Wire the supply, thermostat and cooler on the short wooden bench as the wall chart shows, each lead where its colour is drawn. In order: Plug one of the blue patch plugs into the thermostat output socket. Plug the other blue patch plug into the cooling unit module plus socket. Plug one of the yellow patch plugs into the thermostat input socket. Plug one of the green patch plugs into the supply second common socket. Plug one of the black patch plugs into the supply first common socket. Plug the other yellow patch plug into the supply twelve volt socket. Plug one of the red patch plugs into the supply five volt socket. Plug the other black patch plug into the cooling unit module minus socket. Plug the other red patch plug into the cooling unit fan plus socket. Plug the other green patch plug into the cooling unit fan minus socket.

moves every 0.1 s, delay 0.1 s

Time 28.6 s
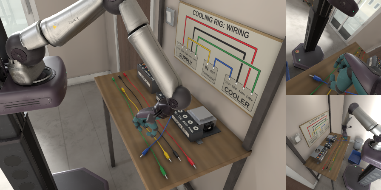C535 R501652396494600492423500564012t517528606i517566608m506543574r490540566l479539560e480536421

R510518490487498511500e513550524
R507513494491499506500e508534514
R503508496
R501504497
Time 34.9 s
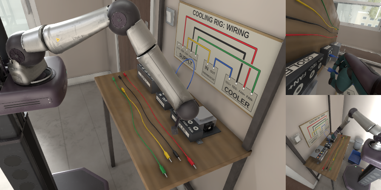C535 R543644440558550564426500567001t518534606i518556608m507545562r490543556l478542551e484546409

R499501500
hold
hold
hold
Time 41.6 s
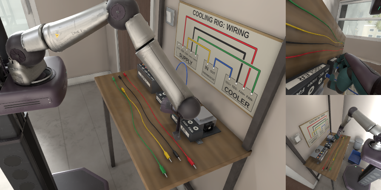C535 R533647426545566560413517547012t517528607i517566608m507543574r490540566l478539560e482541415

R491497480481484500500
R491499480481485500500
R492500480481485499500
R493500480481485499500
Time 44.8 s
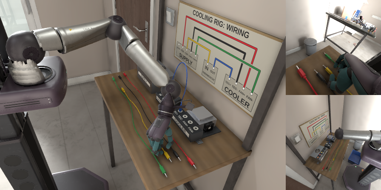C535 R520665384523595477428500431012t517528607i517566608m507543574r490540566l478539560e471575472

R500510497t500505500i501495500
R500506499
Ri500495500
R499502499t500502500i500495500
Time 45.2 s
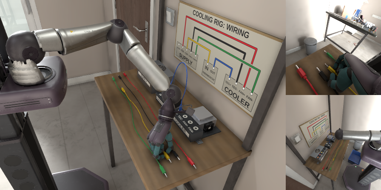C535 R520668383523594477428500431006t517532607i518561608m507543574r490540566l478539560e471577472

Ri500495500
R499501499i500499500
Rt500503498i501496498r500500499l501500499
Rt501507497i502492496m500500497r500500497l501500497
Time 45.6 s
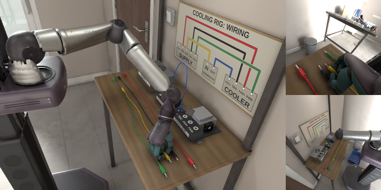C535 R520668383523594477428500431004t517532607i518559608m507543574r490540566l478539560e471577472

Rt501509496i502490495
Rt501509496i501491495m500500497r500500497l501500497
Rt501509496i501491495m500500497r500500497l501501497
Rm500500497r500500497
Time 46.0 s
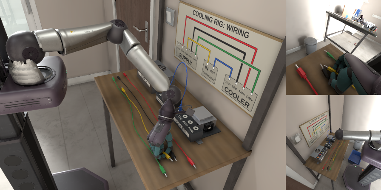C535 R520668383523595477428500431001t517534606i519556607m507543571r490540563l479539556e471577471

Rt501509496m500500497r500500497l500500498
Rm500500497r500500497l500500498
hold
R499499499t502514493i503486492m500500497r500501498l500501499
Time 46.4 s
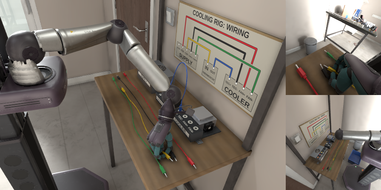C535 R520668383523595477428500431001t517534606i519557607m507543566r490539559l479540553e471577471

R499497500t502517491i503484490l500501499
R500491502501502499500i504483490m500501498l500501499
R500481506503505498500t503517491r499501499l500501499
R501471508507509497500i503483489m500501499
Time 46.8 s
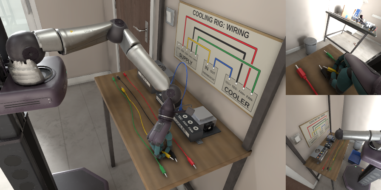C535 R520666384523595477427502432000t516535606i519556608m507544564r490541557l478541552e471575472

R500465510511513495500
R500462510514516494500r500502499
R500461511515518493500
R500461511515519493500
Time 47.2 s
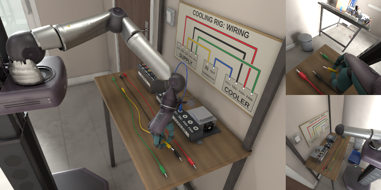C535 R520654388526595486417515446000t516535606i519556608m507545563r490542556l478541551e472561469

R500461512515519493500
R500463514515519493500
R500465518515519493500
R499469523515519493500
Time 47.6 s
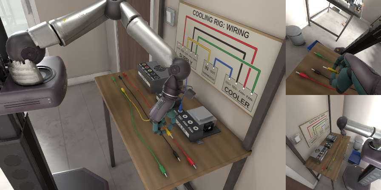C535 R521642393532595495410528467000t516535606i519556608m507545563r490543556l478541551e472551465

R498473527515519493500
R497478531515519493500
R497483535516518493500
R496489537516518493500
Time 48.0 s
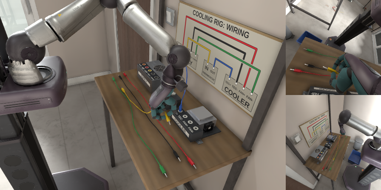C535 R521634403540592502409540493000t516535606i519556608m507545563r490543556l478541551e469539463

R496493538516518493500
R496495539515519493500
R496496539515519493500
R496496539515519493500
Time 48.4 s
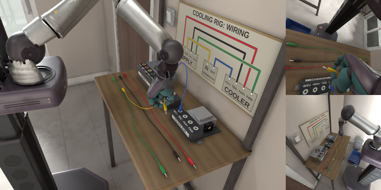C535 R521631416549587508414547520000t516535606i519556608m507545563r490543556l478541551e464531462

R495496539515519493500
R495496539515518493500
R495496539515518493500
R496496539515518493500
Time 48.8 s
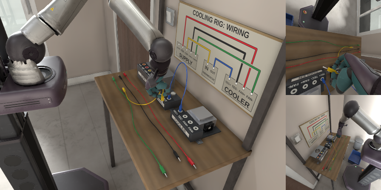C535 R520629432559580511427547549000t516535606i519556608m507545563r490543556l478541551e457523463

R496496539515519493500
R496496540516519492500e482486504
R495496540516519492500
R495497540515518492500
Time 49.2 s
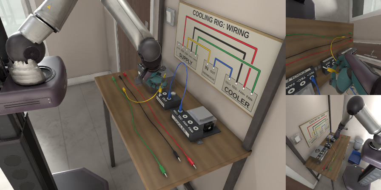C535 R519628445568572510445542572000t516535606i519556608m507545563r490543556l478541551e451518464

R496496540515518493500
R497498540515518493500
R498499540515519493500
R501504538515519493500
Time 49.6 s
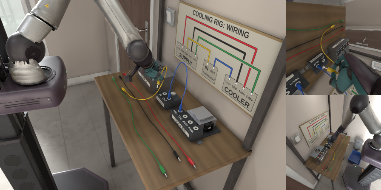C535 R519627459576565506465533588000t516535606i519556608m507545563r490543556l478541551e446515466

R506510535515519492500
R511519529515519492500e506526523
R516525520515519492500e514536524
R519529511515519492500e519542523
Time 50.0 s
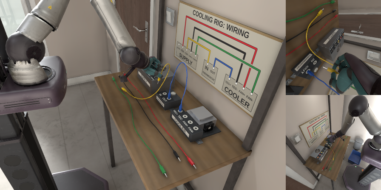C535 R522631469581558500486521597000t516535606i519556608m507545563r490543556l478541551e445518470

R520529504515518492500
R517526500513516493500
R514520498511513494500
R509514498507509496500
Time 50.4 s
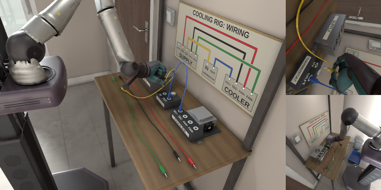C535 R529641471585552491509504600000t516535606i519556608m507545563r490543556l478541551e453534477

R505509498
R502505498
R500503499
R500502499
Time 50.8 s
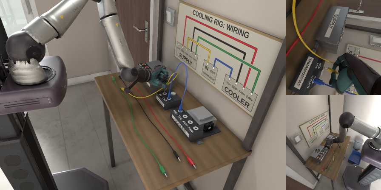C535 R531644470586550489513500599000t516535606i519556608m507545563r490543556l478541551e455537478

hold
hold
hold
hold
hold
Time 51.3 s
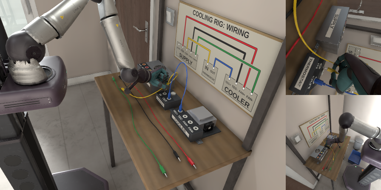C535 R531644470586550489513500599000t516535606i519556608m507545563r490543556l478541551e455538478

hold
hold
R499499498
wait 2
R500502499
R500504499
R500506499
R500505498
R499504498
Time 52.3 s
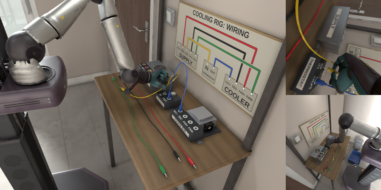C535 R531645470586550489513500599000t516535606i519556608m507545563r490543556l478541551e456539478

R499504498
R499503499
hold
R499501499
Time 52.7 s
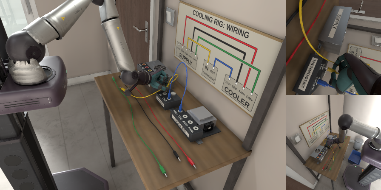C535 R531647470586550489513500599000t516535606i519556608m507545563r490543556l478541551e456541478

hold
hold
hold
R496500498
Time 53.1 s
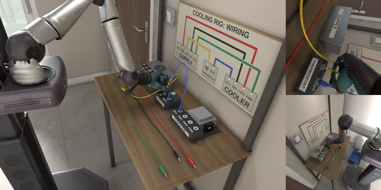C535 R531647470586550489513500599000t516535606i519556608m507545563r490543556l478541551e457541478

R493500498
R492502498
R492504498
R495507497
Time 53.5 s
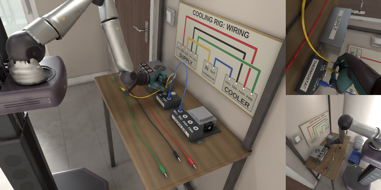C535 R529648470586550489513500599000t516535606i519556609m507545563r490543556l478541551e456541479

R496510497
R497511496t504518490i504482487
R498511496
R499511496
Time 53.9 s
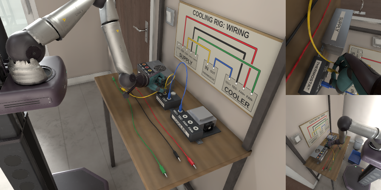C535 R529650470586550489513500599000t516535606i518556609m507545563r490543556l478541551e457543479

R500511496
R498511496
R497508497
R497508498
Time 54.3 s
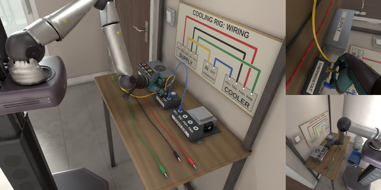C535 R529651470586550489513499599000t515535605i518557609m507545563r490543556l478541551e458545479

R499507499
R499505499
R499502498
R498501498
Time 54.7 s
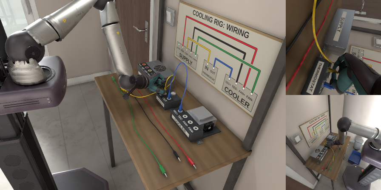C535 R529652470586550489513500599000t514535605i518556609m507545563r490543556l478541551e458545479

hold
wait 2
R499500498
R499498498
R499497498
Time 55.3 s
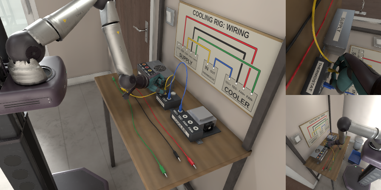C535 R529651470586550489513500599000t515535606i518556609m507545563r490543556l478541551e458544479

R499497498
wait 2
Rt503516491i503484489
Rt502507497i501494494m500499505r500500503l501499503
Rt501497501i499505498m500500506r500499504l501498507
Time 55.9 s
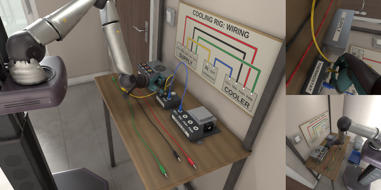C535 R529651470586550489513500599000t516535606i519557609m507545563r490543556l478541551e457544479

Rt501494500i499509499m500498508r500498508l500499505
R499498499t501492501i499509500m500500504
Rr500499504l500500502
Rt500498500i500501500m499501503r500500502l501499503
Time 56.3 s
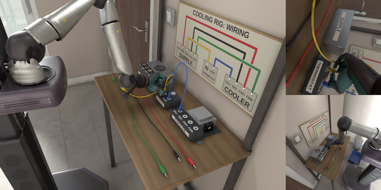C535 R528651470586550489513500599011t517529606i517566608m507543571r490541565l478540557e457544479

Rl500500501
Rm500500502l500500501
hold
R498499499
R497497499
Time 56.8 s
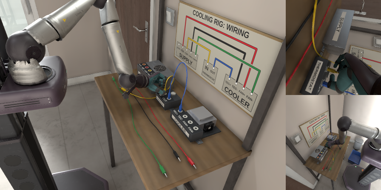C535 R528651470586550489513500599012t517528606i518566608m506544574r490541566l478539560e457543479

R492492500
R485485501
R478478502502501501500
R472474504504504503500
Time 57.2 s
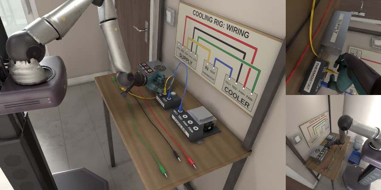C535 R524647471586551489513500599012t517528606i518566608m506544574r490541566l478539560e454539480

R470473506507508506500
R468475510510511509500
R467478513513514512500
R466482516514515513500
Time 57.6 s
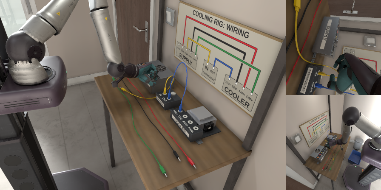C535 R514639474579559485524491597012t517528606i518566608m506544574r490541566l478539560e446526477

R466485518515516514500
R467489521514516513500
R467492522515516513500
R468495524514515513500
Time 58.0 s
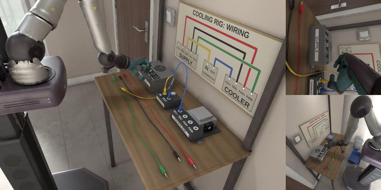C535 R504635480568571483541482589012t517528606i518566608m506544574r490541566l478539560e439518475

R468496524515515514500
R469496524514515514500e476485496
R468496524515516513500e476487497
R468497524514516513500
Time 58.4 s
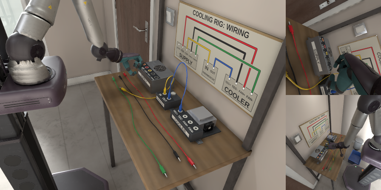C535 R492634490551585486562475574012t517528606i518566608m506544574r490541566l478539560e430511473

R468500524515516513500
R469502523514515514500
R469506521514515514500
R469510520514515513500
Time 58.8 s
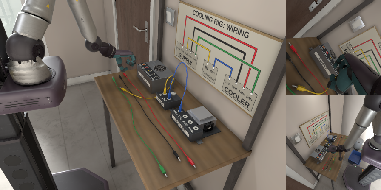C535 R481635498535593494578474557012t517528606i518566608m506544574r490541566l478539560e425508472

R469515519515516513500
R471519517515516513500
R473522516515516513500
R474525514514515513500
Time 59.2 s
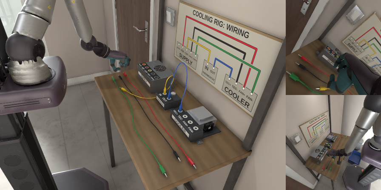C535 R470642505521598505590478537012t517528606i518566608m506544574r490541566l478539560e425511475

R475527513514515514500
R475529512514515514500
R477528511515516514500
R478526510515516513500
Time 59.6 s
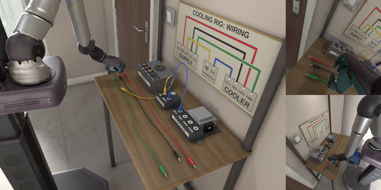C535 R463650510509598517597487520012t517528606i518566608m506544574r490541566l478539560e428516479

R481522508513514512500
R485518506510511509500
R489512504507507506500
R493507502
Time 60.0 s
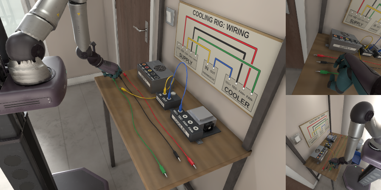C535 R457658514501595531600498503012t517528606i518566608m506544574r490541566l478539560e433522482

hold
hold
hold
R502508506500502500500
R504517512500504500500
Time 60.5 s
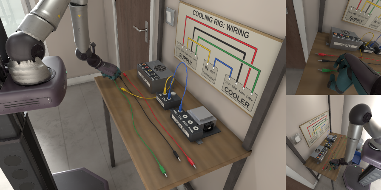C535 R455659515500594533600500501012t517528606i518566608m506544574r490541566l478539560e434524483

R504522514500504500500
R503520511
R502514505500501500500
R500509501t500505500i500495500
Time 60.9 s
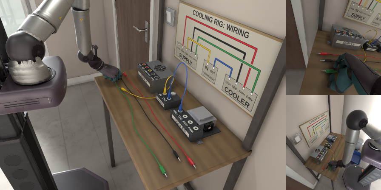C535 R457666519501595533600500497012t517528606i518566608m506544574r490541566l478539560e435532488

R500506499
R499503499i500495500
Ri500495500
R499500499t500501500i500495500
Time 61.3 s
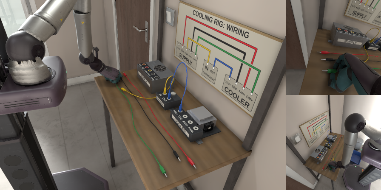C535 R457668519501595532600500497005t517532606i518561608m506544574r490541566l478539560e435533489

Rt500499500i500499500
Rt501501498i501498498r500500499l501500499
Rt501505497i501495497m500500497r500500497l501500497
Rt501508496i502492496
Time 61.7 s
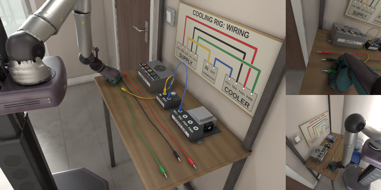C535 R457668519501595532600500497004t518532606i518559608m506544574r490541566l479539559e435533489

Rt500507497i501493497m500500497r500500497l501500497
Rt500505498i501495498m500500497r500500497
Rt500503500i500497500m500500497r500500497l500500498
Rm500500497r500500497l500500498
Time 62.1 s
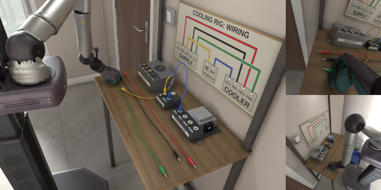C535 R457668519501595532600500497001t518534605i519557607m507544570r490540562l479539556e435534489

R500499499t500505498i500494498m500500497l500500498
R500497499t500507496i501493496m500500497r500501497l500501498
R501490499499499499500t500508496i501491496m500500497l500501498
R502480498496497497500
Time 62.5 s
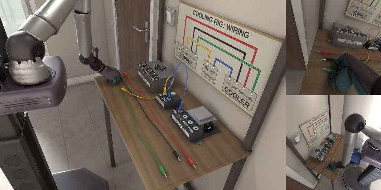C535 R457668519501595532600500497001t518534606i518557608m507544565r490541558l479540553e435533488

R504471498493493494500t500508496m500501498r499501499l500501499
R506465497489489491500
R510463496487486489500
R513463495485485488500r500501499l500501499
